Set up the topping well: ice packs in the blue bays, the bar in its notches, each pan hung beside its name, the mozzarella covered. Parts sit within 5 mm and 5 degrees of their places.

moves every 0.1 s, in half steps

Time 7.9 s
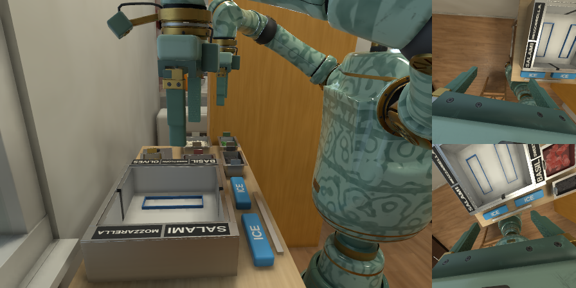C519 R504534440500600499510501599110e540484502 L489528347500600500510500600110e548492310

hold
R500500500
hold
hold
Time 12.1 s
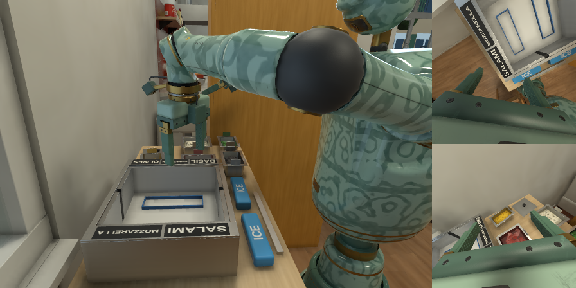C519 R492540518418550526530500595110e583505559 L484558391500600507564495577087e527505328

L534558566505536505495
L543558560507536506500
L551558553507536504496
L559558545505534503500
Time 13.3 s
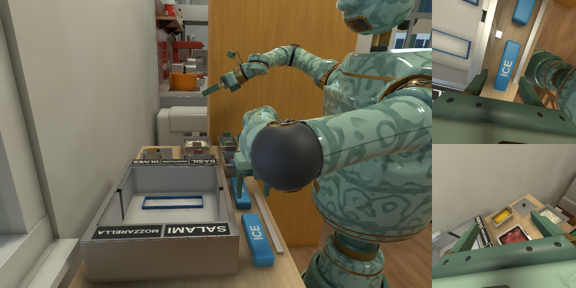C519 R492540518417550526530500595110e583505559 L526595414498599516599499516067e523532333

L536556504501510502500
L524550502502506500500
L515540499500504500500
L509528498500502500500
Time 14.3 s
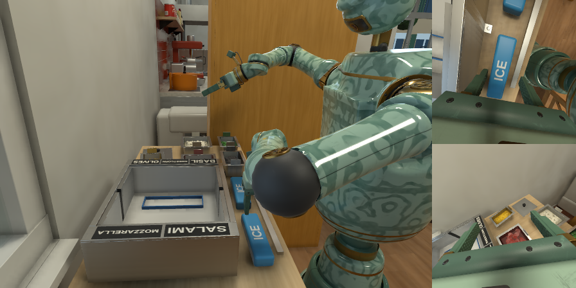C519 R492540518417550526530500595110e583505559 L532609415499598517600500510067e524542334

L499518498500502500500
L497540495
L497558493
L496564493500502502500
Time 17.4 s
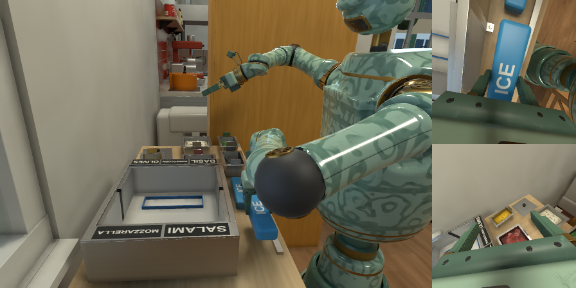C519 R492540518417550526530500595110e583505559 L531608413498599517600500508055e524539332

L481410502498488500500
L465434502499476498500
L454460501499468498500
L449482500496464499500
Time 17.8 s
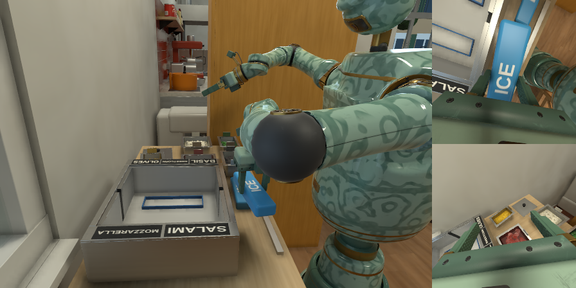C519 R492540518417550526530500595110e583505559 L524591413497599516597499524055e523527332

L447492500496464499500
L447496500498464500500
L447498500498464500500
L449498500498464500500
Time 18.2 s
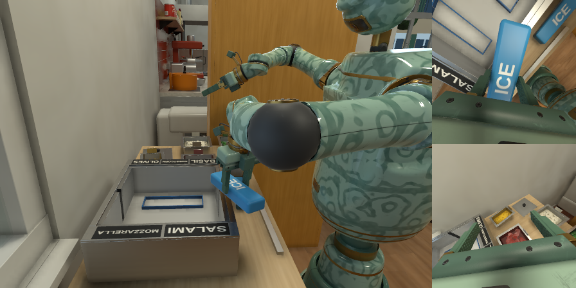C519 R492540518417550526530500595110e583505559 L512590413494599512586499550055e522525335

L449498500498464500500
L449498500498464501500
L449498500500462502500
L449500500500462502500
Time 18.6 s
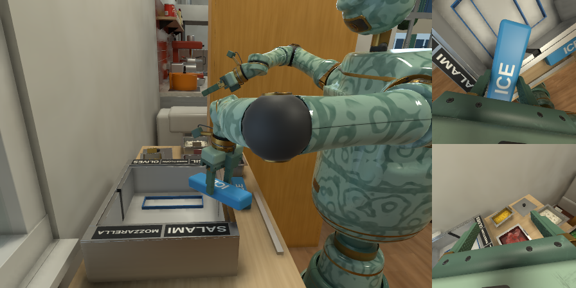C519 R492540518417550526530500595110e583505559 L502590413491599509571500570055e520523338

L449500500500464502500
L449498500500464502500
L449498500500464502500
L451498501500464502500
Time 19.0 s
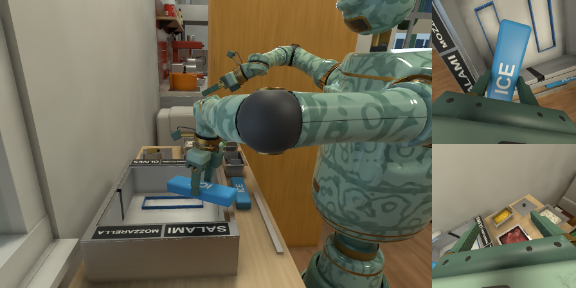C519 R492540518417550526530500595110e583505559 L489591413488599505545501589055e519523343

L449498500501464502500
L449500500501464504500
L451500499501466504500
L453498499501468504500
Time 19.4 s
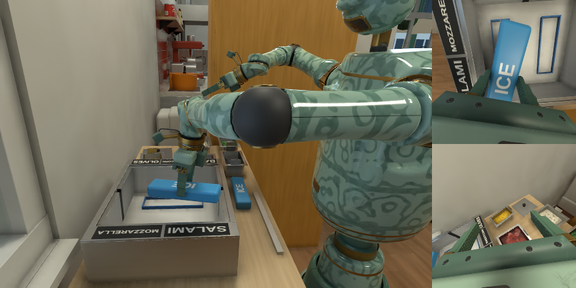C519 R492540518418550526530500595110e583505559 L478591413486599502522501598055e517523348

L459498500501472504500
L465498500500476502500
L473498500500480502500
L480498499501484502500
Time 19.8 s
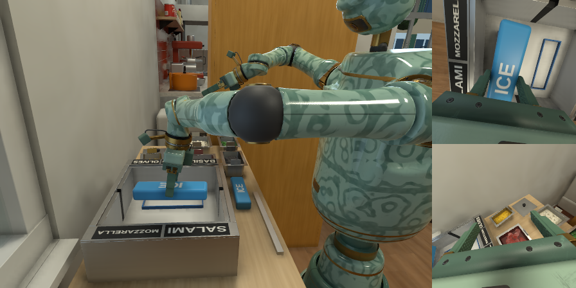C519 R492540518418550526530500595110e583505559 L469591413484599499499501600055e516523354

L485496501501490502500
L492496500500494502500
L496496499500496502500
hold
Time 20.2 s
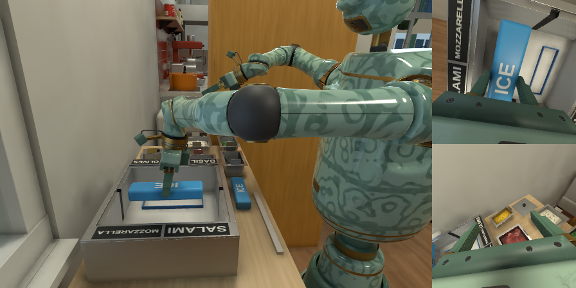C519 R492540518417550526530500595110e583505559 L466591413482598499493500600055e516523355

hold
L502498500
hold
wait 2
L502522499
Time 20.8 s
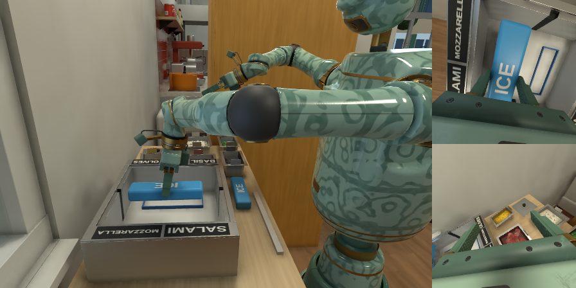C519 R492540518417550526530500595110e583505559 L466592413482598499493500600055e516523355

L504550499
L504570501501500504500
L502576500501500506500
L502578499500500508500
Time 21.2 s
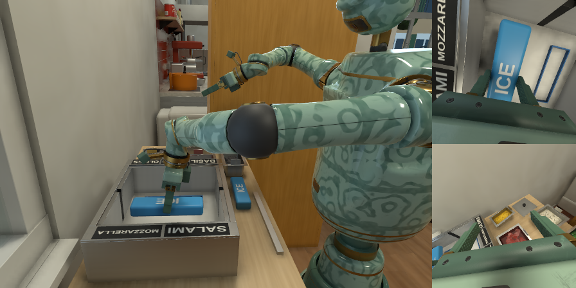C519 R492540518418550526530500595110e583505559 L466606413480598499493500600055e516532356

L500574498500500508500
L500558500501500506500
L502540500499500506500
L502526500
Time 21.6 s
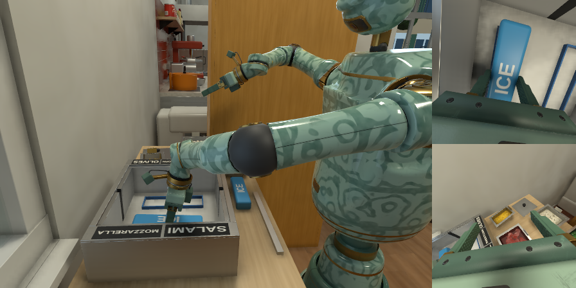C519 R492540518418550526530500595110e583505559 L466620413475597498493500600055e517540358

L502516499
L506510499
L508504500
L506504499501500496500
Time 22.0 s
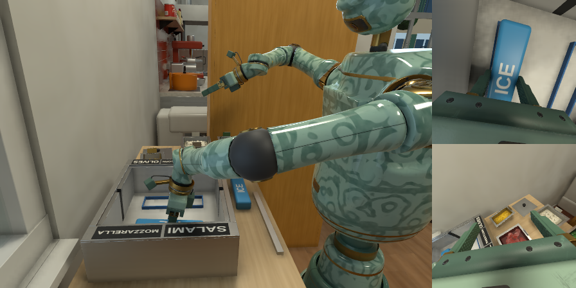C519 R492540518417550526530500595110e583505559 L467623413475597498493500600055e518542359

L500508500502500492500
L500512500500500490500
L498512500500500492500
hold
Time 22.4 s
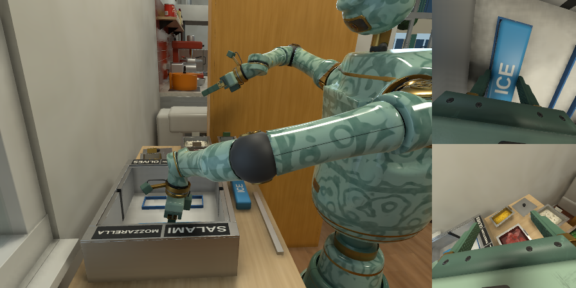C519 R492540518417550526530500595110e583505559 L467626413482598499493500600055e518544361

hold
hold
L500506500500500500517
hold
hold
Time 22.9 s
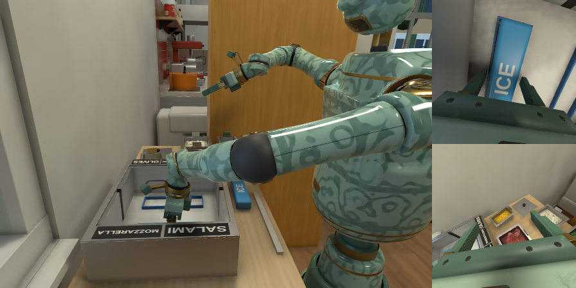C519 R492540518417550526530500595110e583505559 L467626413482598499493500600072e518545362

hold
L502498499
hold
hold
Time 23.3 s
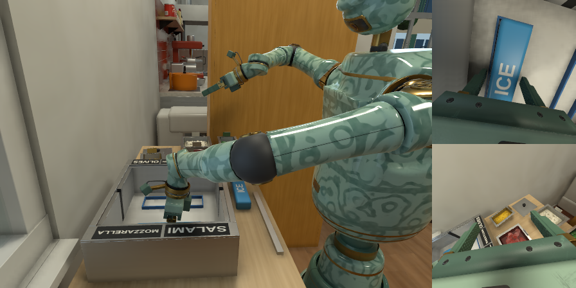C519 R492540518417550526530500595110e583505559 L467627413482598499493500600072e518545361

hold
L500470500
L500438500
L500410498e491442477
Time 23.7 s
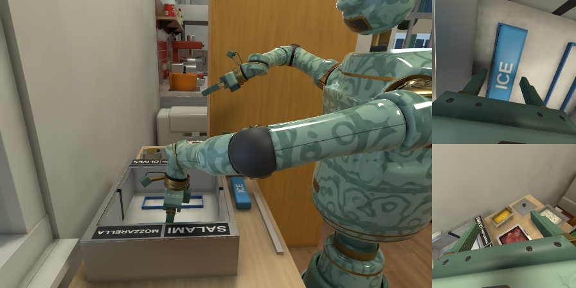C519 R492540518417550526530500595110e583505559 L467620413481598499493500600072e517541359

L501396494500500502500e492430473
L502392482498500508500
L506394466499498512500
L508402448499498520500
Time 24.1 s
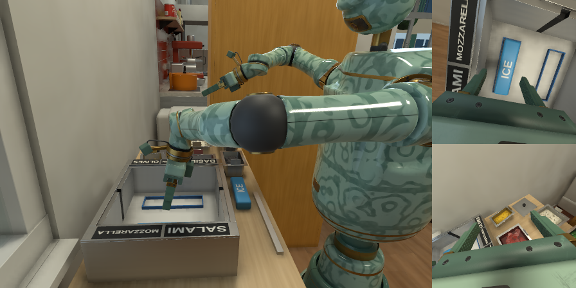C519 R492540518417550526530500595110e583505559 L467594408473596498493500600072e517526350

L509410434497498528500
L511416427495498530500
L512418423495498532500
L513418421496498534500
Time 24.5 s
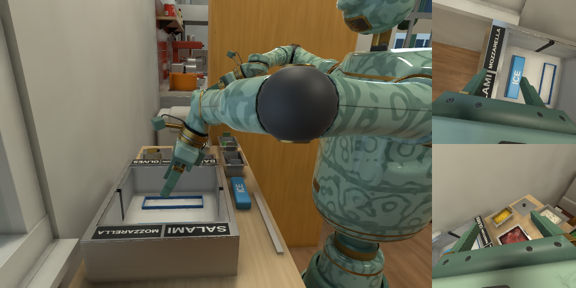C519 R492540518417550526530500595110e583505559 L469578394454589496492501600072e524515331

L513418419496498534500
L513418419496498534500
L513418421496498534500
L512422425496498532500
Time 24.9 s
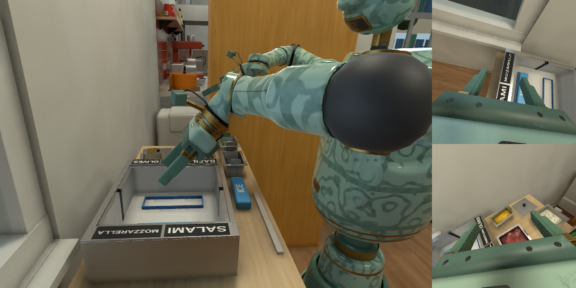C519 R492540518417550526530500595110e583505559 L473558375431572493490500600072e537510314

L513426427496498532500
L511432435497498528500
L509442445498498524500
L508454457497498520500
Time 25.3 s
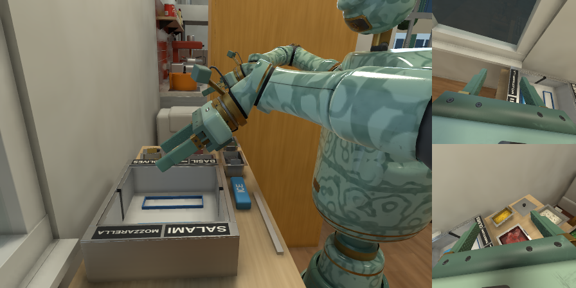C519 R492540518417550526530500595110e583505559 L475546362419558492490500599072e551512301

L506464466498500516500
L504474476500500510500
L504482484499500506500
L502490492
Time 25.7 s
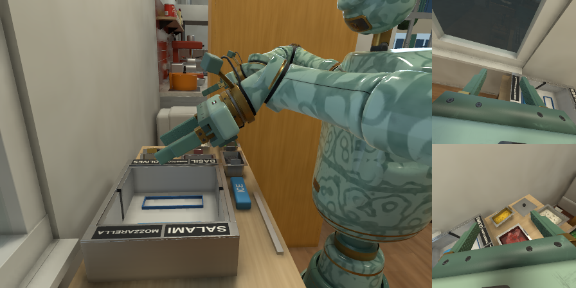C519 R492540518417550526530500595110e583505559 L476539356414550491490500599072e557514297

L501496496500498502500
hold
L502502500500500500500
hold
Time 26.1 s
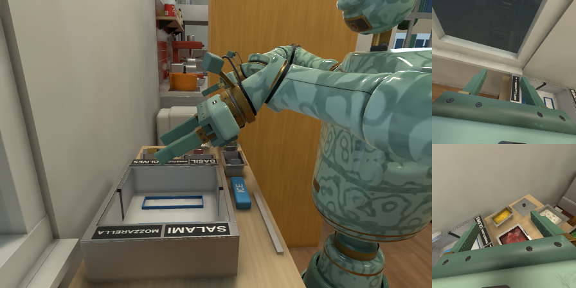C519 R492540518417550526530500595110e583505559 L476539356414550491489500599072e557514297

R500500498498500500500
R501504494497500497500 L500498500
R504510491493498496500
R506516485487498495500
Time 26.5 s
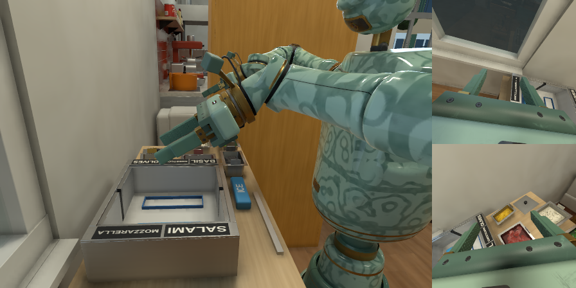C519 R492541516418553523530504595110e583505559 L476539356414550491489500599072e557514297

R507522477483498492500
R511524470478496489500e500494498
R513526464472496487500e500494498 Le504494501
R516530459469498484500e498498500
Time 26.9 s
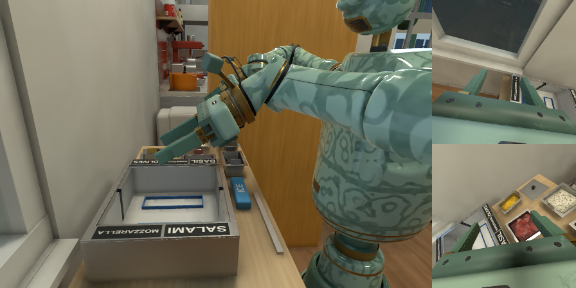C519 R495547509423563511529518594110e582504558 L476539356414550491489500599072e557514297

R522532452465500481500e498498501
R526532444460500480500e498498500
R529530437454500477500e498500500
R533526432451504474500e498498501
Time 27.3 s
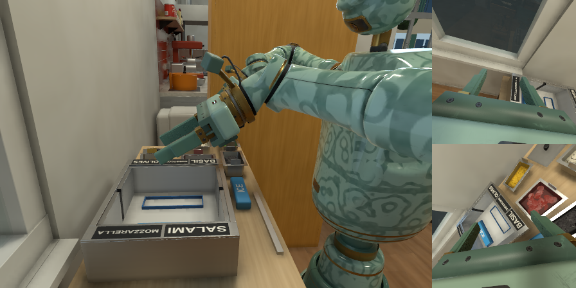C519 R500554496434574489534542584110e581504558 L476539356414550491489500599072e557513297

R538520427445506471500e495498497
R541514421442508468500e496500499
R540504419438512467500e496500499
R540492417435518464500e498496500
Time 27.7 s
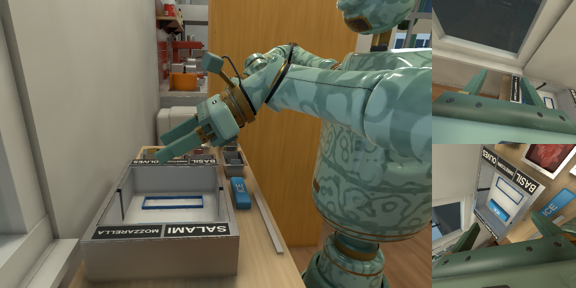C519 R509556479450577459554564555110e580503557 L476539356414550491489500599072e557513297

R540480417432522459500e495500497
R534468420431524455500e494500499
R526458424429526452500e494500499
R517448430426532449500e494502499
